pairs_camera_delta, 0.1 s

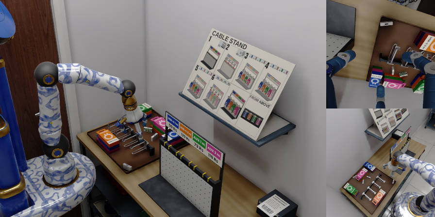R -121 104 1835, 12 74 66, -37 -58 72, 95, tips 0 -60 147, 46 26 147, -46 27 147. Base. Camera 1290, 0 -84 -54

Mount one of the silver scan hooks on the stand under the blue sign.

position x=+11 y=+5 z=+56 rotation rx=+3.5 ry=+6.1 rz=-0.2 grip=-18 thumb thumb_x=+0 thumb_y=+8 thumb_z=+0 index index_x=-10 index_y=-6 index_z=+0 middle middle_x=+10 middle_y=-6 middle_z=+0
